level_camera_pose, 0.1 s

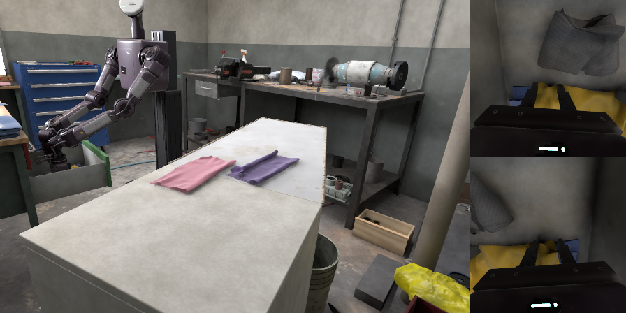R -947 662 1449, 0 100 0, -67 0 74, 39. L -830 662 1317, 0 100 0, -67 0 74, 39. Base. Camera 1160, 1 34 94, 100 -4 0
R263665612500600500433500574039 L293665579500600500433500574039 B500500500

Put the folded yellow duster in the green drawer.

R263665613500600500433500574039 L293665579500600500433500574043
